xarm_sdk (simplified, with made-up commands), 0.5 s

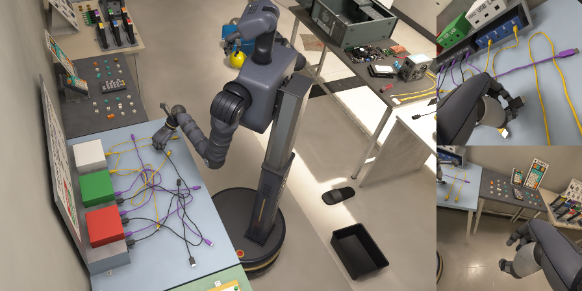R 367 -398 295, -9 18 -98, 90 43 0, 16, tips 15 25 125, 15 69 126, 7 43 74, -10 40 66, -22 39 60. L 450 166 33, 7 -2 -100, -30 -95 0, 4, tips 15 -35 124, 15 -63 126, 6 -44 66, -10 -40 59, -21 -40 54. Base. Camera -359 1142 1423, 30 -60 -74, -87 -49 5
right.set_servo_cartesian([366.7, -397.7, 294.5, -179.9, -11.3, 115.5])
right.set_gripper_position(142)
right.move_thumb(14.7, 24.9, 124.6)
right.move_index(15.1, 68.8, 125.5)
right.move_middle(6.6, 43.0, 73.6)
right.move_ring(-9.8, 40.4, 65.8)
right.move_little(-21.6, 39.4, 59.8)
left.set_servo_cartesian([450.4, 166.3, 32.8, 180.0, -4.1, -17.6])
left.set_gripper_position(33)
left.move_thumb(15.2, -34.9, 124.3)
left.move_index(15.2, -63.0, 126.5)
left.move_middle(6.4, -44.3, 66.5)
left.move_ring(-9.5, -40.2, 58.6)
left.move_little(-21.1, -39.7, 53.7)
base.move(0.0, 0.0, 0.0)

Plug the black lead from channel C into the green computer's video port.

right.set_servo_cartesian([366.7, -397.7, 294.3, -179.9, -11.3, 115.5])
right.set_gripper_position(137)
right.move_thumb(14.8, 25.4, 124.2)
right.move_index(14.9, 69.0, 125.5)
right.move_middle(6.6, 43.2, 73.8)
right.move_ring(-9.9, 40.4, 65.7)
right.move_little(-21.3, 39.2, 59.3)
left.set_servo_cartesian([450.5, 166.2, 42.7, 180.0, -4.1, -17.6])
left.set_gripper_position(0)
left.move_thumb(19.1, -68.1, 107.9)
left.move_index(22.4, -26.4, 108.5)
left.move_middle(6.4, -44.3, 62.4)
left.move_ring(-10.5, -41.6, 56.6)
left.move_little(-21.3, -41.3, 50.9)
base.move(0.2, 0.0, 0.0)
